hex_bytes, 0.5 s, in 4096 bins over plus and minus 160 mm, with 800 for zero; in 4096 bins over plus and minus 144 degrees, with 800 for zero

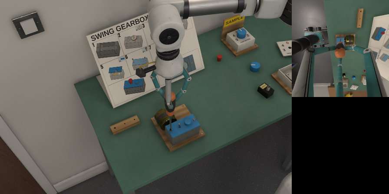R 20 811 610, 3 100 1, 11 -1 99, 25, tips 0 -22 198, 17 11 198, -13 5 198. Base. Camera 1055, -6 79 61, 100 7 0

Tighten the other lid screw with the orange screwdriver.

7F77C680381E7F7B6EF24800800800800800800800800800800800800
